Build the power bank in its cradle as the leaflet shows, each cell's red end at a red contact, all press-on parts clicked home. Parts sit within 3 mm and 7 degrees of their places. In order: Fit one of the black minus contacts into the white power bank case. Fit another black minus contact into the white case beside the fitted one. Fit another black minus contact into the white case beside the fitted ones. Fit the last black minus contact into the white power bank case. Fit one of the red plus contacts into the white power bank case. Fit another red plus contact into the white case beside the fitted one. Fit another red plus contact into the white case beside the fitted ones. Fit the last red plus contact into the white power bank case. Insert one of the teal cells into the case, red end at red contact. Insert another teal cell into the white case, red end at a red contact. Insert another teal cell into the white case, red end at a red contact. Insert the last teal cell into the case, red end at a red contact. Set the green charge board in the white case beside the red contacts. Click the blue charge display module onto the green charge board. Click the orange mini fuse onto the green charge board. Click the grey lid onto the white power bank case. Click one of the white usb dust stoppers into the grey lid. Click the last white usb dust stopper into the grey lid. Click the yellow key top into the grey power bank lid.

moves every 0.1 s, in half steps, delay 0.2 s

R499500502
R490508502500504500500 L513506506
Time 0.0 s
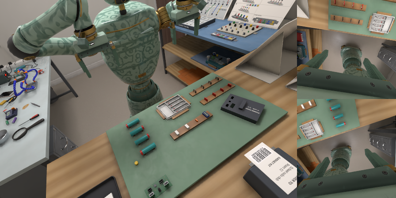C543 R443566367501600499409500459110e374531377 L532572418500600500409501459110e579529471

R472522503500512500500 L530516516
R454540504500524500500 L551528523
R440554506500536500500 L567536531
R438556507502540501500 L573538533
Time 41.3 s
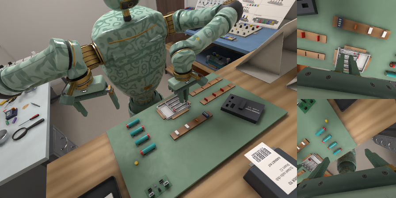C543 R442584330500600500401500488110e372546338 L521613360500600499413500451017e572549405

L603502542
L603502542e549520580
L600500543
L600500543
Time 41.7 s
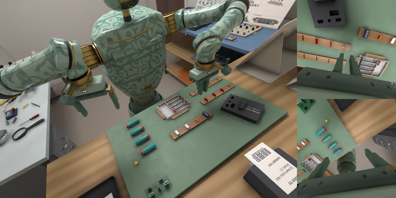C543 R442584330500600500401500488110e372546338 L543613368499600499413499451019e586551423

L588508536
L569520528
L545528518
L519528511
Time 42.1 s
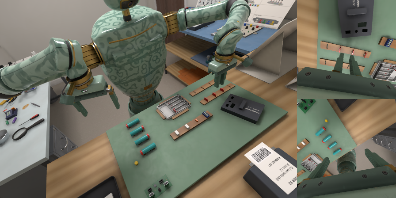C543 R442584330500600500401500488110e372545338 L562614376499600499413499451019e594555440

L503520502
hold
hold
L499498502
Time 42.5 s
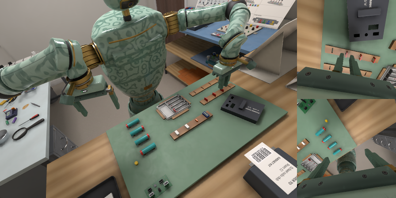C543 R442584330500600500401500488110e372545338 L566619378500600500413500451019e595558444

hold
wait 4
L500510500
L502522501
L502522501
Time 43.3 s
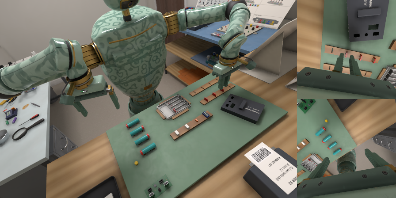C543 R442584330500600500401500488110e372545338 L566619378500600500413500451019e595558444

L499514502
L499506502
hold
L500500500
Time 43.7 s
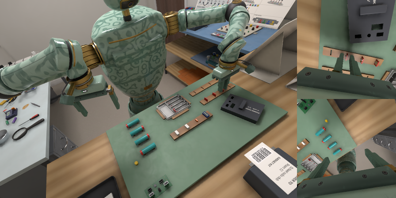C543 R442584330500600500401500488110e372545338 L566623378500600500413500451019e595560444

L500500500500500500481
hold
hold
hold
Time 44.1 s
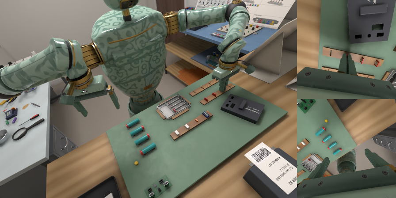C543 R442584330500600500401500488110e372545338 L567624378500600500413500451002e595561444

hold
hold
L497474501
L491450500
L470436492
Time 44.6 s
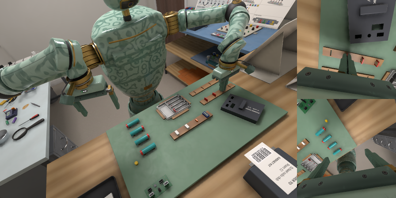C543 R442584330500600500401500488110e372545338 L566623378500600500413500451002e595561443

L447436484
L423458477
L407482473
L402494470
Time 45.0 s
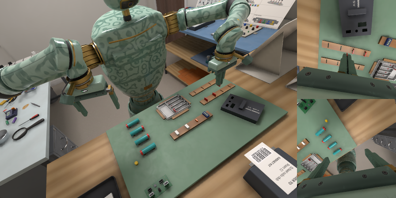C543 R442584330500600500401500488110e372545338 L559610375500600499413500451002e594553440

L402498470
L399500471
L400500469
L400498469
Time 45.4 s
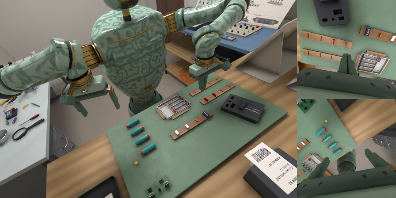C543 R442584330500600500401500488110e372545338 L538609369501600500413500451002e586548424

L402500470
L406504472
L412512473e438508442
L435528481e456524457
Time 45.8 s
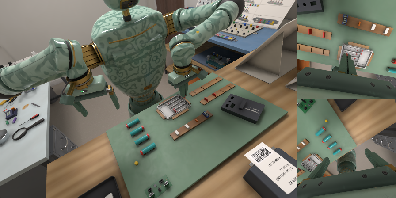C543 R442584330500600500401500488110e372545338 L517610362501600500413501451002e574545408

L460542489
L482540495
L497526498
L500514500
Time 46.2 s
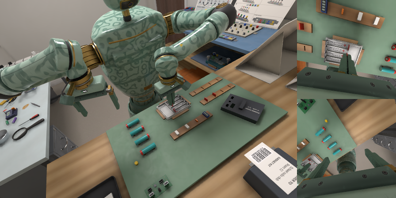C543 R442584330500600500401500488110e372545338 L504616359500600500413500451002e563549398

hold
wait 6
L501500503
L501504503
L501508503
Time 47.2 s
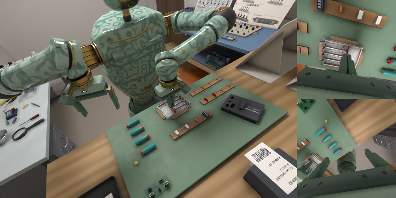C543 R442584330500600500401500488110e372545338 L504619358500600500413500451002e563551398

L500510500
L500510500
L499508502
L499508502
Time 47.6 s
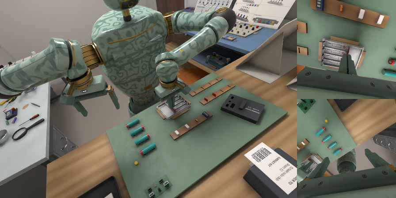C543 R442584330500600500401500488110e372545338 L505621358500600500413500451002e563552398

L499506502
L500504500
hold
hold
